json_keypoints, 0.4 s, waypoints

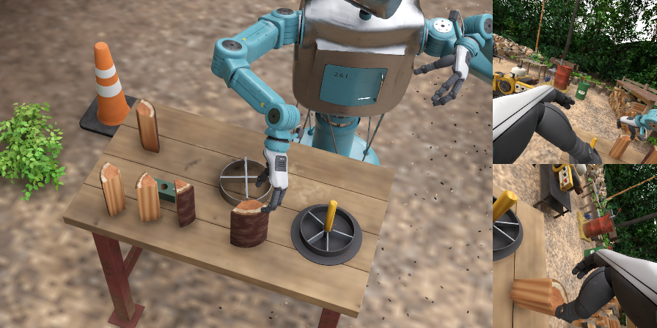R 708 -266 997, 12 -41 -90, 94 33 -3, 66, tips 15 6 125, 21 87 126, 4 88 125. L 465 138 1208, 31 -82 -49, -95 -29 -11, 96, tips 15 12 123, 21 -106 124, 4 -106 125. Base. Camera 1703 -277 2391, -62 -2 -79, -7 100 3
{"right": {"points": [694.2, -216.2, 1105.9, 667.8, -279.8, 998.7, 748.9, -251.3, 996.2], "thumb": [15.1, 6.3, 124.6], "index": [21.1, 86.9, 125.6], "middle": [4.3, 87.6, 125.4]}, "left": {"points": [428.3, 235.5, 1266.7, 409.9, 120.7, 1201.6, 520.1, 154.5, 1214.1], "thumb": [15.1, 11.9, 123.1], "index": [21.2, -105.6, 124.3], "middle": [4.1, -106.1, 125.3]}, "base": [0.0, 0.0, 0.000]}

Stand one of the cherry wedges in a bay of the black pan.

{"right": {"points": [706.6, -241.5, 1098.1, 672.0, -305.7, 993.5, 755.7, -285.6, 989.0], "thumb": [15.1, 6.1, 124.6], "index": [21.1, 87.2, 125.6], "middle": [4.4, 87.8, 125.4]}, "left": {"points": [428.3, 235.5, 1266.8, 409.8, 120.7, 1201.7, 520.1, 154.5, 1214.1]}}
